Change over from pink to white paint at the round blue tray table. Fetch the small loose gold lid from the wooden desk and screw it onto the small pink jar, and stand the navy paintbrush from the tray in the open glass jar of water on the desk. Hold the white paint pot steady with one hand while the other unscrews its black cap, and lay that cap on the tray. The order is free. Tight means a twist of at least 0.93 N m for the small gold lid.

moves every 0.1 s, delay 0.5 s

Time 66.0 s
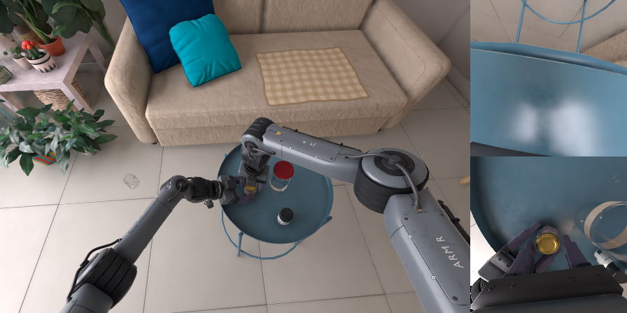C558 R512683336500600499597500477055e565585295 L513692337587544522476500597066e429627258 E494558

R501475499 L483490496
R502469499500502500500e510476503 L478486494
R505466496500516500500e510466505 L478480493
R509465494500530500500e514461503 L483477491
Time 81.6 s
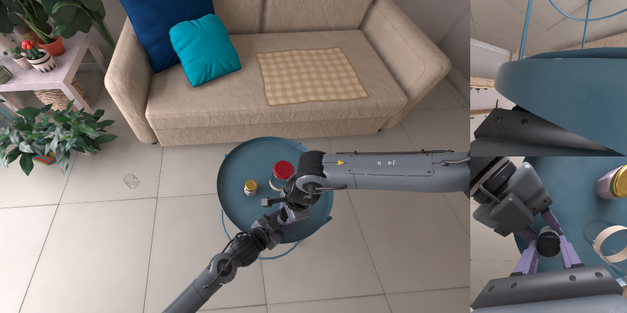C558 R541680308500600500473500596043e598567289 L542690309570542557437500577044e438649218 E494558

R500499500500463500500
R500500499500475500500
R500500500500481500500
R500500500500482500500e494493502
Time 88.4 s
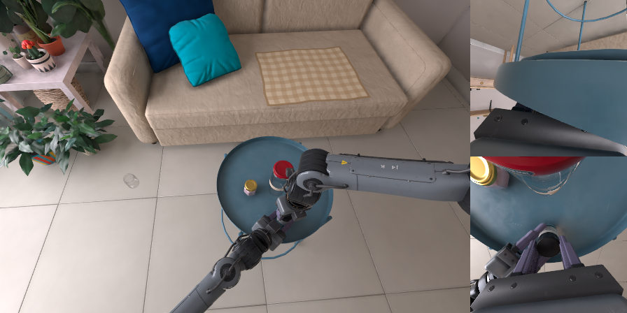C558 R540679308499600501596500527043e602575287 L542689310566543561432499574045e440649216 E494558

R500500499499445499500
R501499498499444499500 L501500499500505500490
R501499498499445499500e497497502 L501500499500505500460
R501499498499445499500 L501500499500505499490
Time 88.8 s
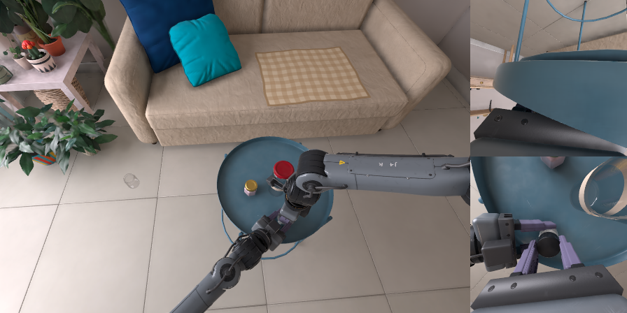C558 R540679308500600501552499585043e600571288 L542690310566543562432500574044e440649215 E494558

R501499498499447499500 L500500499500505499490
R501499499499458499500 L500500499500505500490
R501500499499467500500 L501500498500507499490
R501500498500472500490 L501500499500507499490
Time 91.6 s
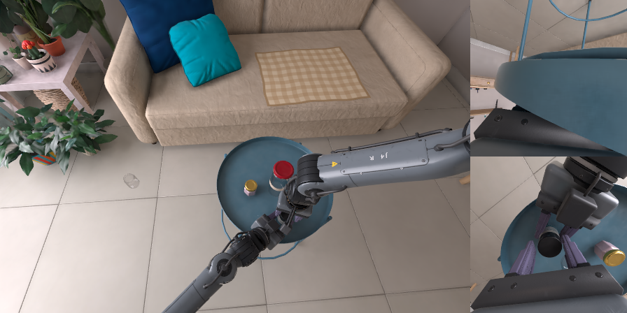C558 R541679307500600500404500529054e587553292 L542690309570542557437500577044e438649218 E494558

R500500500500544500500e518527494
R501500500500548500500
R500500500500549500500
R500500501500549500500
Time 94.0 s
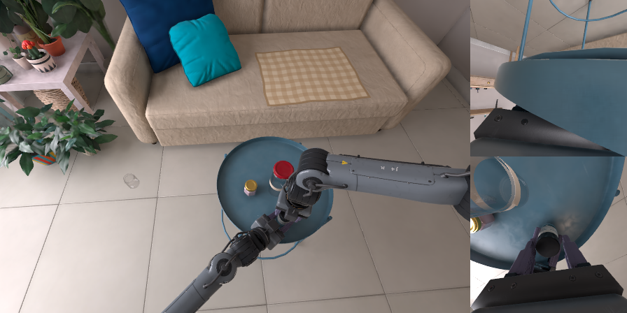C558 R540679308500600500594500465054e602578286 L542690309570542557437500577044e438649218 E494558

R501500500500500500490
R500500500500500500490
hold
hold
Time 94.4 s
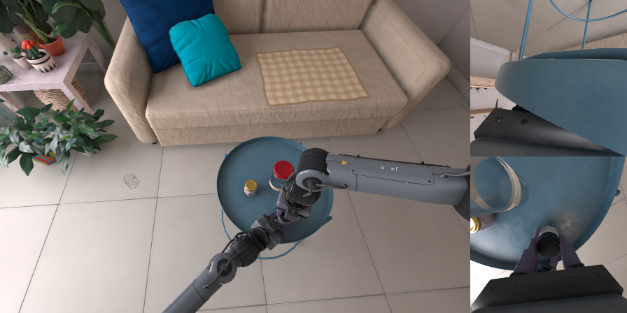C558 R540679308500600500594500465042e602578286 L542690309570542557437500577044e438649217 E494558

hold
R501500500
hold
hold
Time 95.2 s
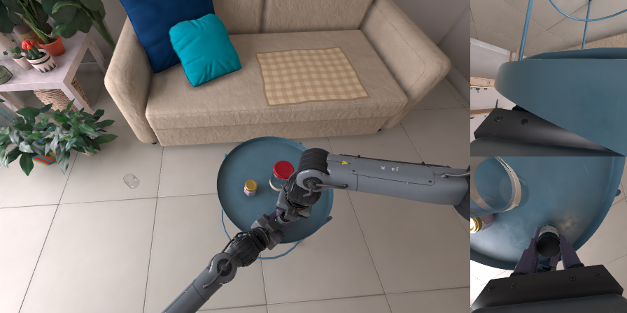C558 R540679308500600500594500465042e603578286 L542690309570542557437500577044e438649218 E494558

R500500499500444500500
R500499499500445500500 L500499501500505499490
R500499498500443501500 L500500499500506499490
R501500497499444502500e500488501 L501500499500506498490
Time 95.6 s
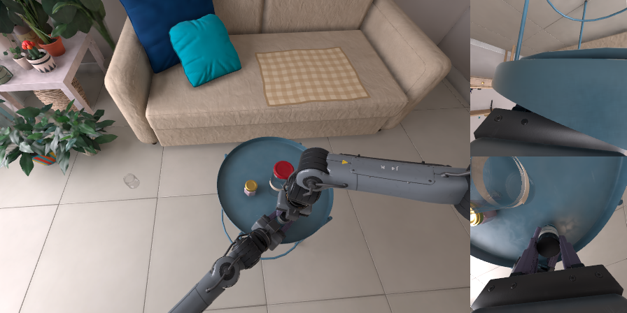C558 R540679308500600500598500482043e602578286 L542690310567543561432499574044e440649216 E494558

R502500497499444500500
R502499498499442500500
R501499500500443500500
R502499499500443501490 L501500499500508499500
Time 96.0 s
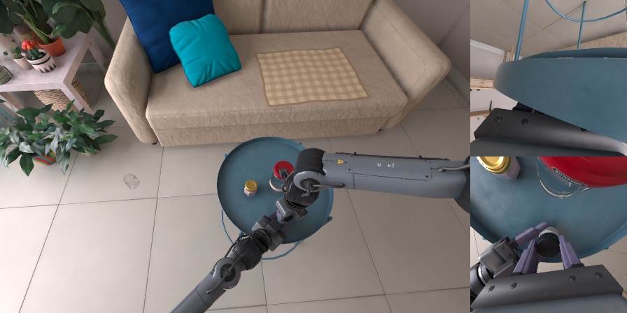C558 R540679308502600500585499553042e600574288 L542690310566543561432499574043e440649215 E494558

R501499498499443500490
R501499497500443500490e497495502
R500500497499443500490
R498499499499446500490
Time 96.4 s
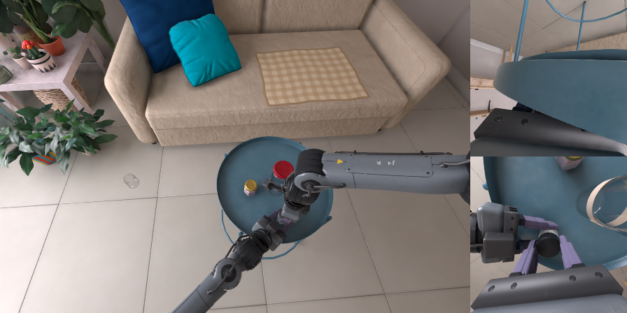C558 R540679308501600500527500596044e598570289 L542690310566543562432500573044e440649215 E494558

R499499499499457500490 L501500500500506500490
R500499498500469500490 L501500500500506500490
R500500498500474500490 L501500499500505500490
R500500496499474499490e490485504
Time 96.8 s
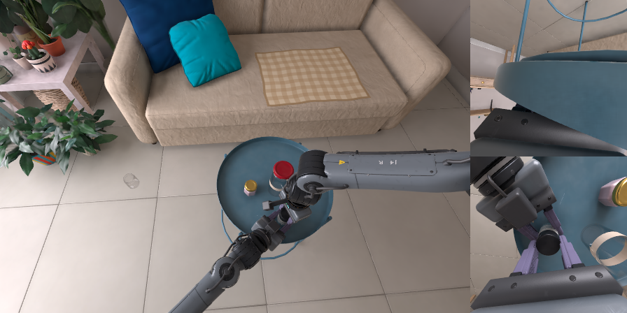C558 R541679308500600501462500592043e598567289 L542690310567542561433500574044e439649216 E494558

R499500495499474499490e471466509
R500498497499479500500e471465507
R501495500
R502495499
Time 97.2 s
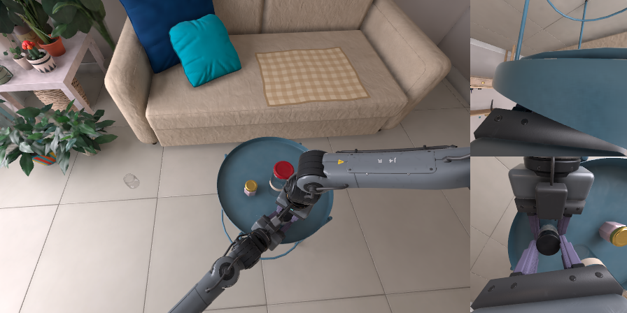C558 R540678309500600501419499558043e597564290 L542690310567542561433499574044e439649216 E494558

hold
hold
hold
hold
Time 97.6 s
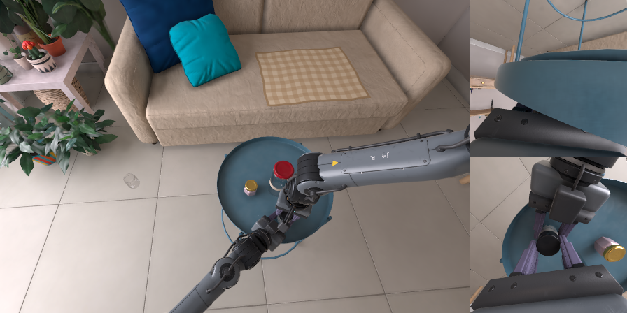C558 R540678308500600500406500534044e589554292 L542689310567542561433499574043e440649216 E494558

hold
hold
hold
hold
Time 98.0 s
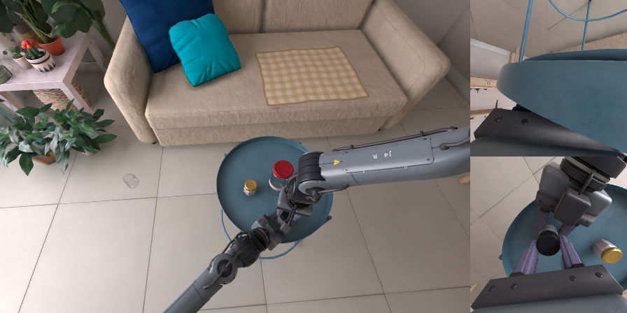C558 R540677308500600500404500530043e588552292 L542690309570542558437500577043e438649217 E494558

R500493500500508499500e508504498
R502485500500516499500e520509494 L500499501500499499523
R510483502499519500500e524506491
R520484507500519500500e527505488
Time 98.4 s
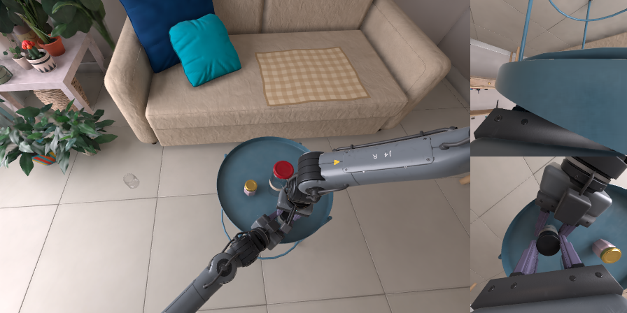C558 R540677308500600500404500529043e588552292 L542690309570543557437499578043e438649218 E494558

R532492511500512500500e531504485 L501499500500500500500
R540503513
R533517512
R521529507
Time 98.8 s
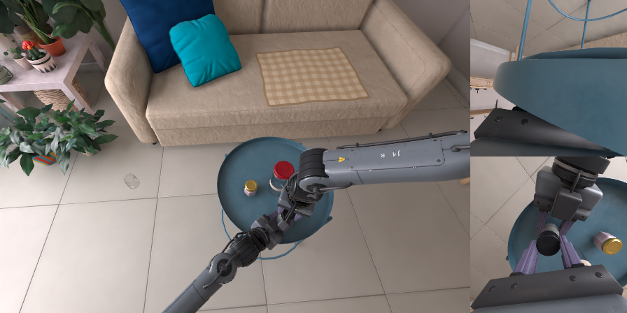C558 R541673308500600500410500544043e593554290 L542690309570542558436500577043e438649217 E494558

R509536503
R502537500 L498500499
R500532500e489515508 L496498497
R500524500e488510508 L492495493
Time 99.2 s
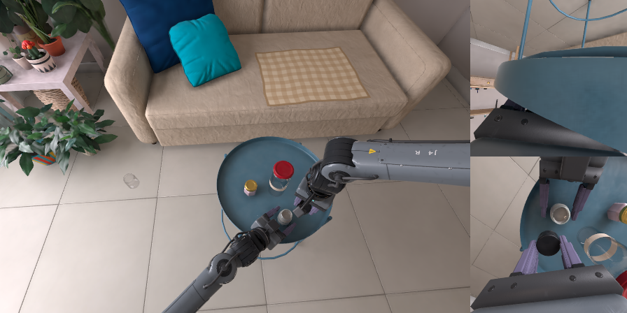C558 R556671313500600500417500556043e605555284 L542689309570542558436500577066e438649217 E494558

R500515500e492506505 L486490488
R500508499 L480485484
R499503499 L477480481
L475477480
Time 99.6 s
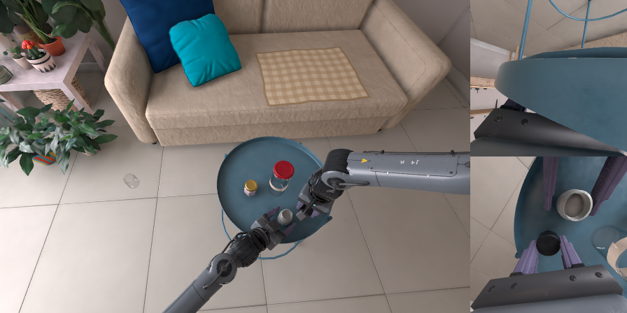C558 R560687314500600499417501556043e605564285 L542689309570542558436500577066e438649217 E494558

L474474479
L474473478
L478477482
L484483487
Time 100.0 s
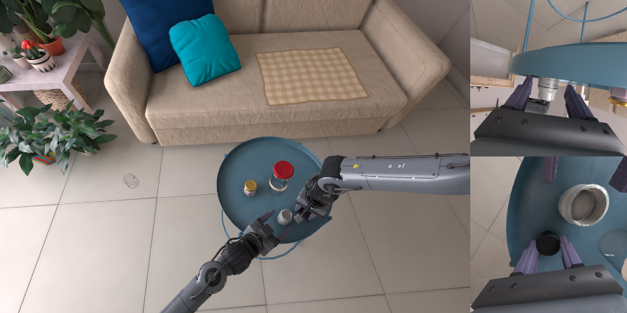C558 R560692314500600500417500556043e601567287 L535683303570542558436500577066e431650212 E494558

L492490493
hold
hold
hold
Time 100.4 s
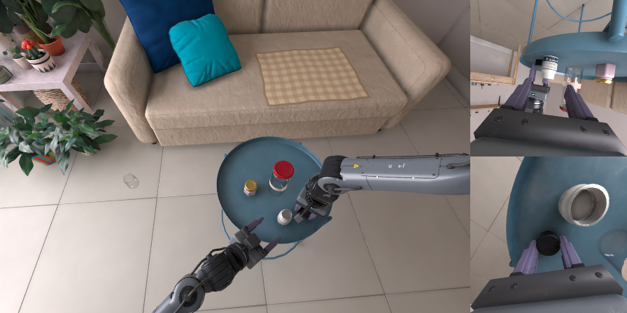C558 R560692314500600500417500556043e601567287 L525673295570542558436500577066e419648203 E494558

R500502499500500499517 L499500500
hold
hold
hold
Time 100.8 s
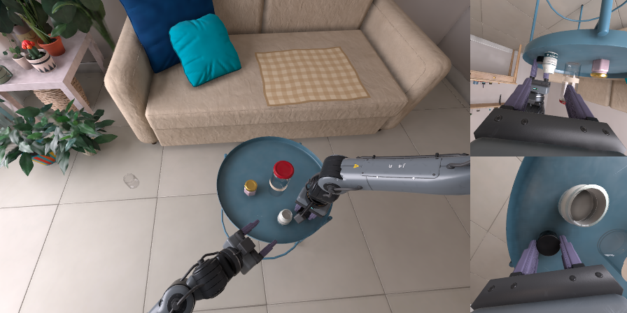C558 R560692314500600500417500556043e601567287 L520669291570542558436500577066e414647200 E494558

hold
hold
R500498501
R500488501
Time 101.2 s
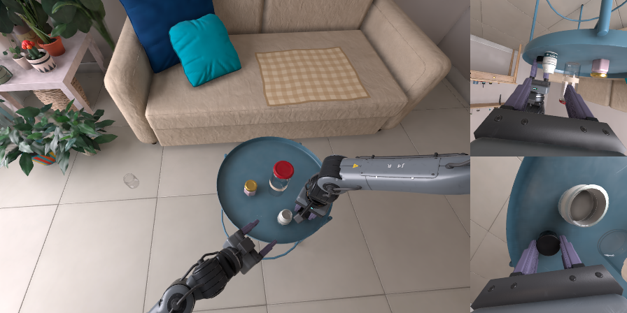C558 R560692314500600499417501556043e601567288 L520669292570542558436500577066e414647200 E494558

R500477500e512489494
R500465500e515485491
R500457500
R500453501
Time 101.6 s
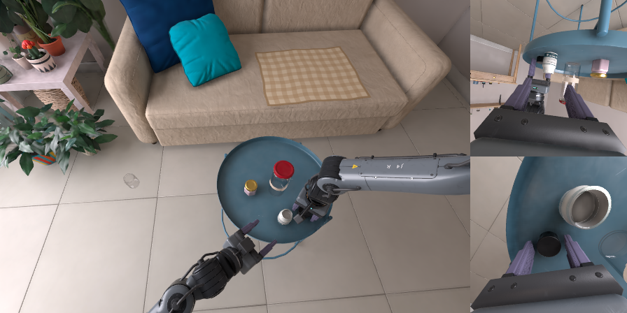C558 R560693314501600500417501556060e601567288 L520669291570542558436500577066e414647200 E494558

R500454501
R500462500
R500473499
R499486499
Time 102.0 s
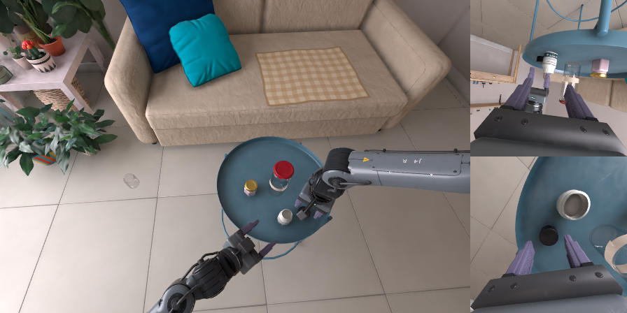C558 R560681314501600500417501556060e605563285 L520669291570542558436500577066e414647200 E494558

hold
hold
R500500500
hold
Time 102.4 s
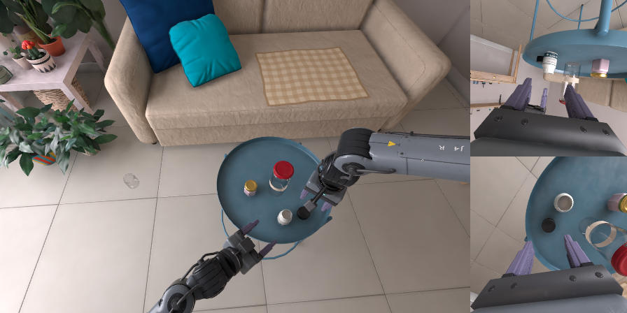C558 R560664314501600500417501556060e610552281 L520669291570542558436500577066e414647200 E494558

hold
hold
hold
hold
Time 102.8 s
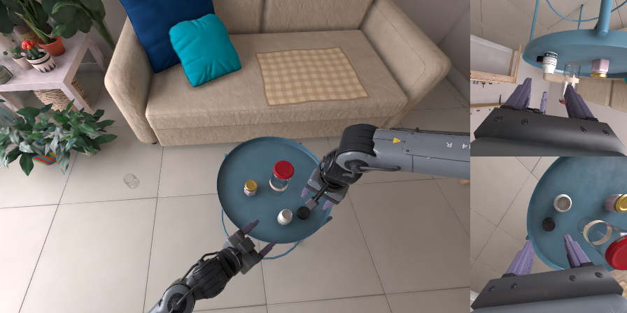C558 R559660314501600500417501556060e610550280 L520669291570542558436500577066e414647200 E494558

hold
hold
hold
hold
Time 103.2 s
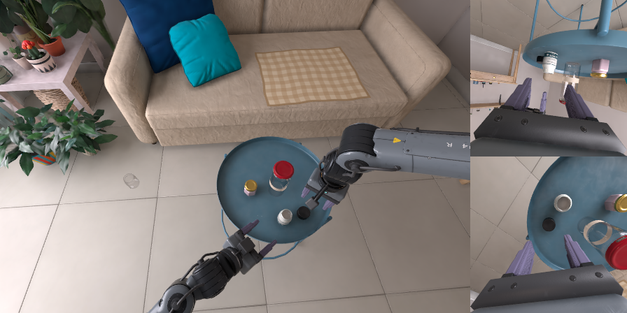C558 R559660314501600500417501556060e610550280 L520669291570542558436500577066e414647200 E494558

hold
hold
hold
hold
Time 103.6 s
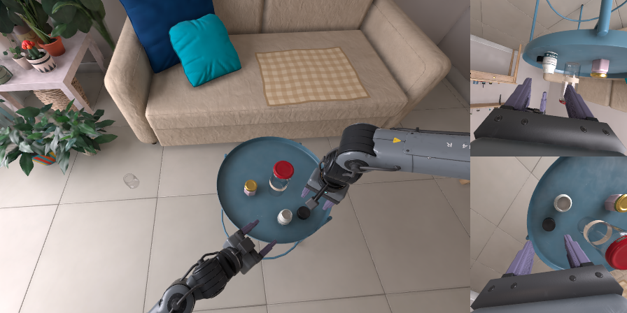C558 R559660314501600500417501556060e610550280 L520669291570542558436500577066e414647200 E494558

hold
hold
hold
hold
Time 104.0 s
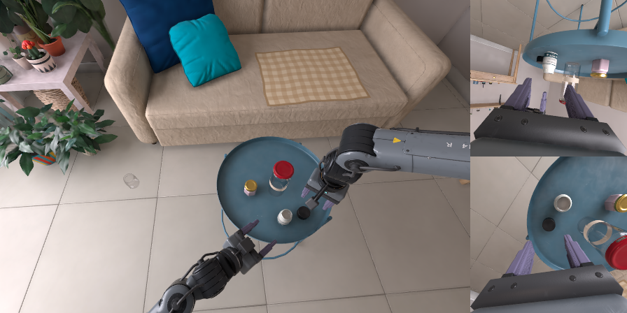C558 R559660314501600500417501556060e610550280 L520669291570542558436500577066e414647200 E494558

done
